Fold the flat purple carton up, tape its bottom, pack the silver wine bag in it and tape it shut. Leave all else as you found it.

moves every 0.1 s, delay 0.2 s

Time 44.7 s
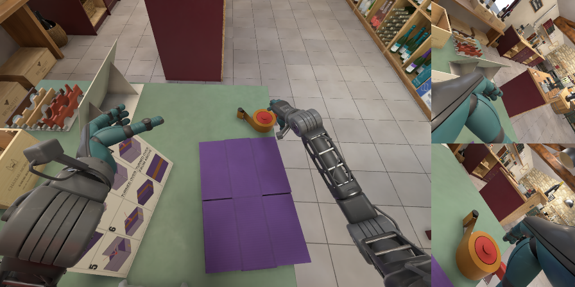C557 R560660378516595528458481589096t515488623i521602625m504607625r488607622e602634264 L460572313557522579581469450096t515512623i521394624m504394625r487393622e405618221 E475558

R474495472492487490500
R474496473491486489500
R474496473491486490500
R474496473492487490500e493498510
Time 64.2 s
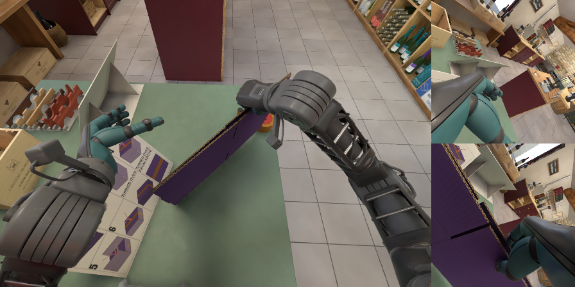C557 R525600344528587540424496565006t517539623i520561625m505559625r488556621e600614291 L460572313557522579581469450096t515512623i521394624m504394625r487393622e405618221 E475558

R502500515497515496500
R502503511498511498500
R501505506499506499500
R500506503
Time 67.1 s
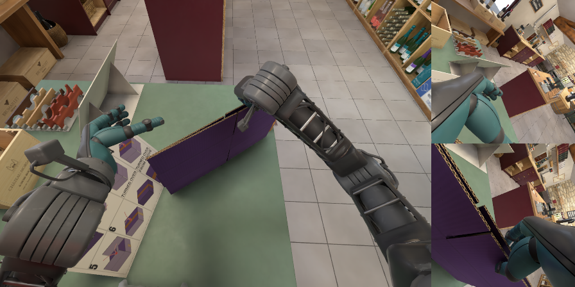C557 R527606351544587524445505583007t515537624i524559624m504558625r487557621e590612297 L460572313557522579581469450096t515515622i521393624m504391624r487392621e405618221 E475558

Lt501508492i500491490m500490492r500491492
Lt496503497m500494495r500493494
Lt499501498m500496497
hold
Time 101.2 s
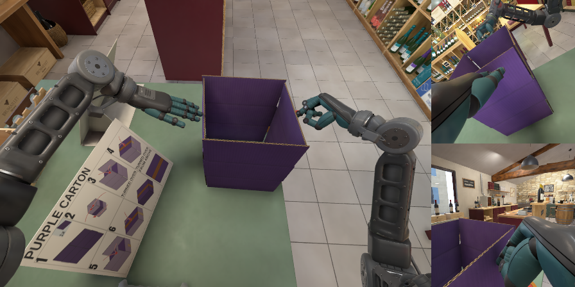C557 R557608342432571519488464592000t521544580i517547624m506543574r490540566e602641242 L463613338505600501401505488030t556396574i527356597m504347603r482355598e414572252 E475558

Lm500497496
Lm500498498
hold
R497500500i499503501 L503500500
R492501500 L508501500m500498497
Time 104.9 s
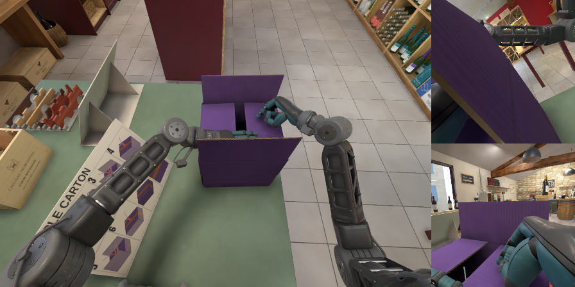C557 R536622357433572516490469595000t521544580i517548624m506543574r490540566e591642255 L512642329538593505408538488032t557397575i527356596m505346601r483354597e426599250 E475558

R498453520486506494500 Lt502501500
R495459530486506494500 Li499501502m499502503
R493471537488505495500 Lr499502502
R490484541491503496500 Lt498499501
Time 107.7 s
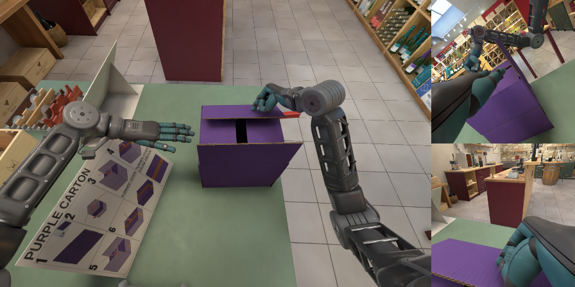C557 R531621361444583498497500600000t521544580i518545623m506543574r490540567e591635272 L455627324530595505405530488030t556396575i527357596m504347601r482355597e396589233 E475558

R500516500496484499500i499504501 L500494455499492501500e470495456
R500516501497483499500 L502494454499492501500e475494458
R500515501497485499500i499504501 L508494458499492501500
R501513501497488499500i499507502 L517494465499490501500
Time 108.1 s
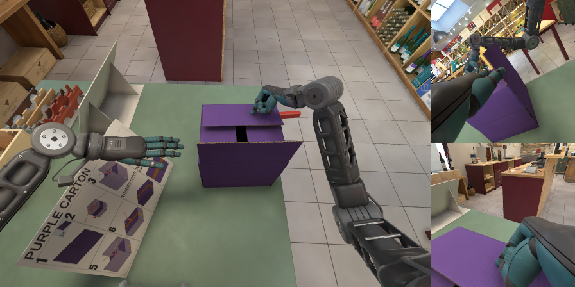C557 R531625361446583483476505597000t521544580i518544623m506543574r490540567e593632276 L453624307527596508407528477030t556396575i527357596m504347601r482355597e383586215 E475558

R501509500498492499500 L530494474498486502500
R501509499i498509502 L542495482498484502500
L549495486498483502500
R501509497499499499500i498510503 L551495489498482502500
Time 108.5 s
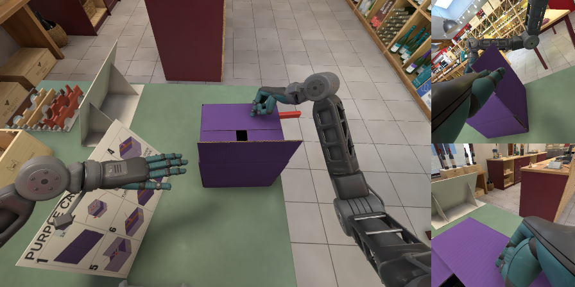C557 R531628361450582473463507593000t521543580i518544623m506543574r490540567e593630278 L459621294523597510410525463030t556396575i527357596m504347601r482355597e379584206 E475558

L552495490498482502500e512499529
Ri498510503 L553496490498481502500e519510536
Ri498508502 L552495490498481501500e525511541
Ri498508502 L549494491499481501500
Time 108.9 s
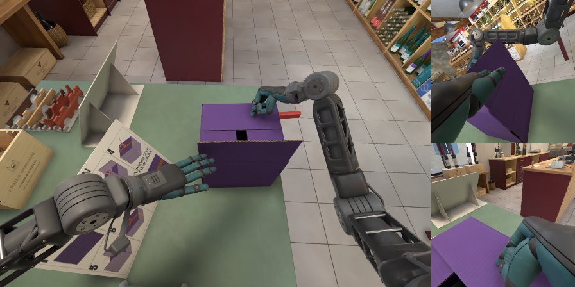C557 R530628361450582473462507592000t521543580i518544623m506543574r490540567e593630279 L483619289515598513424520438030t556396575i527357596m504347601r482355597e384582219 E475558

Ri498509502 L541495492499484502500
Ri497512503 L530497494499489501500
L517499496500494500500
Ri497513503 L506500497500498500500
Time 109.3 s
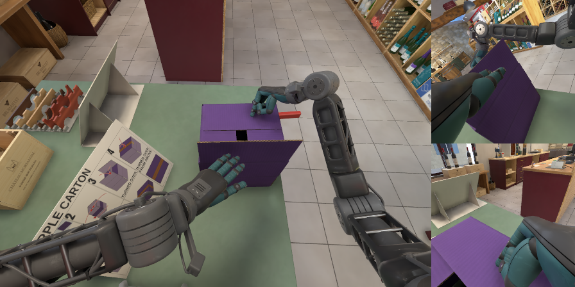C557 R530627361450582473462507592000t521543580i518544623m506543574r490540567e593630279 L501617286510599514440517422030t556396575i527357596m504347601r482355597e394584232 E475558

R501510497i498510503
Ri498511503
hold
Ri497512503
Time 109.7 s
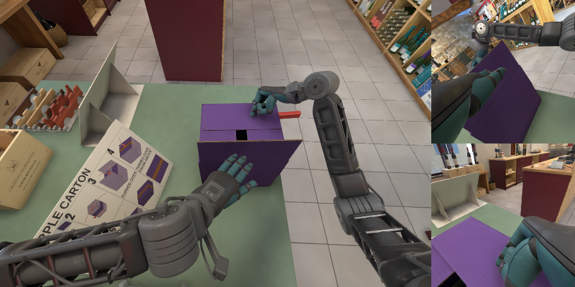C557 R531627361450582473462507592000t521544580i518545624m506543574r490540567e593630279 L505616285509599514444517419030t556396575i527357596m504347601r482355597e398585237 E475558

hold
Ri497512503 L501501498
L501502497
Ri497513503
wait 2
Ri497514503
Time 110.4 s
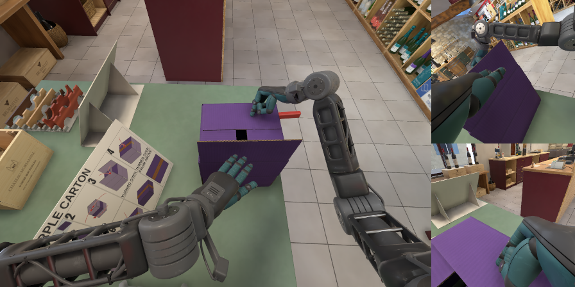C557 R531627361450582473462507592000t521544580i518546624m506543574r490540567e593630279 L505617285509599514444517419030t556396575i527357596m504347601r482355597e398585237 E475558

R501511497
hold
Ri497515504
R500512497
hold
Ri497515503
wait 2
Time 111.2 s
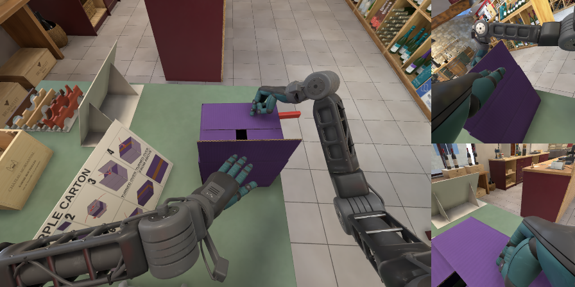C557 R531627362450582473462507592000t521544580i517547624m506543574r490540567e593630279 L505617285509599514444517419030t556396575i527357596m504347601r482355597e398585236 E475558

L501500499499499500500
Ri497515503 L503499501499497500500
R500512496 L507497503499494501500
L512496507497490501500
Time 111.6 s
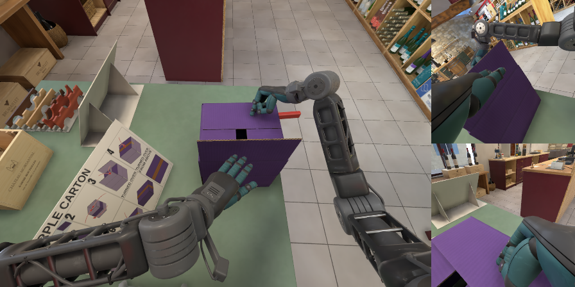C557 R531627362450582473462507592000t521544580i517548624m506543574r490540567e593630279 L505616285509599514445516418030t556396575i527357596m504347601r482355597e399585237 E475558

L517494511496486502500
L518494514496486502500
Ri496516503 L515495516497488501500
L510498517498492501500m500501502
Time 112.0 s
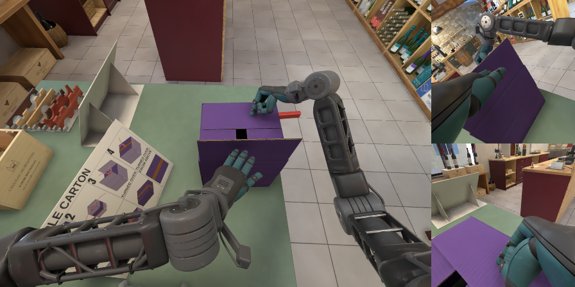C557 R531627362450582473462507592000t521544580i517548625m506543574r490540567e593630279 L511614289505599511459512410030t556396575i527357596m504347601r482355597e410583247 E475558

L506500518498496501500
L504503519498498501500m501499500e509496506
Ri497510502 L502507520499499500500m501497497e507498504
R497513494i498509502 L501511519500500500500m502498497
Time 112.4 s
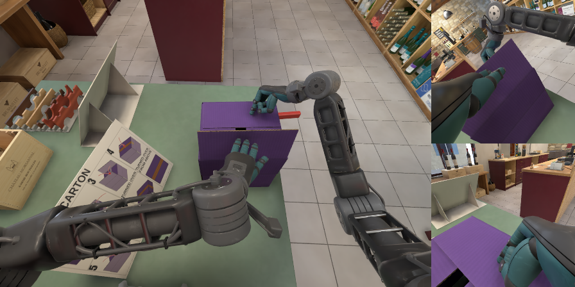C557 R531627362450582474462506592000t521544580i516554626m506543574r490540567e593630279 L515613297503600508468508405028t556396575i527357596m503349605r482355597e417582251 E475558

Ri498505501 L500515518501500500500m502495494
Ri499501500 L499520517503501499500
Ri499499500 L498524517504502498500
Ri500498499 L497528516505502498500m501497496
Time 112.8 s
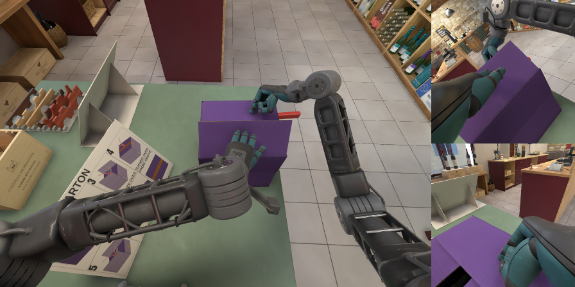C557 R531627362450583474462506592000t521544580i516558627m506543574r490540567e593630279 L515617305503600509470509405029t556396575i527357596m503349604r482355597e418583252 E475558

Ri500498499 L495531514507503498500
R497513493i500498499 L493533512508503497500e490517489
L489532510508503497500m498500500
R499512495 L484527509506504497500
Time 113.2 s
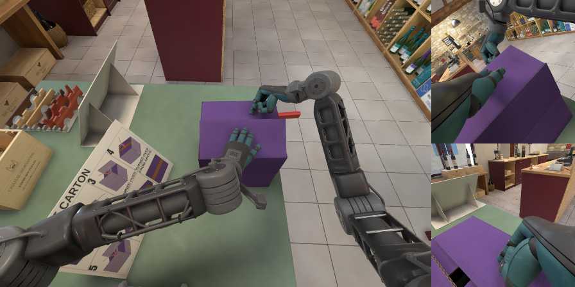C557 R531627362450583474462506592000t521544580i517551625m506543574r490540567e593630278 L515628313507598520467521408031t556396575i527357596m507344598r483355597e416591248 E475558

L479522508504504498500m497501502r498502502
R500512496i498506502 L473514509503503498500m497502503
Ri498506502 L471509510501502499500i500501501m497503504r497503504
L472506514500502499500m498502503
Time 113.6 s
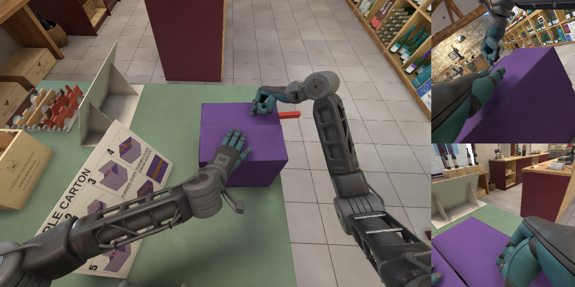C557 R531627362450582473462507592000t521544580i517547624m506543574r490540567e593630278 L510637318512595529463531413032t556396575i527357596m506343597r484353595e411595243 E475558

L477505517500501499500m498502502r498503504e490493495
L484507519500500499500i499500501m499502502r498502502e497494500
Ri498508502 L491508520501500499500m500502502
Ri498509502 L496511516i498502504m501501501r501500499
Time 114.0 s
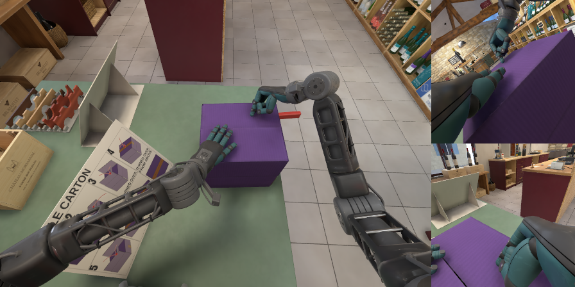C557 R531627362450582473462507592000t521544580i518545624m506543574r490540567e593630278 L499639324514594532460535415031t556396575i528357596m503345600r482355597e405594239 E475558

L499513510500500500500i499502503r501499499
Ri498509502 L500512504500500500500i499502503m501500500r502499499
Ri498509502 L500511500
Ri498509502 Lt499500500m501502503
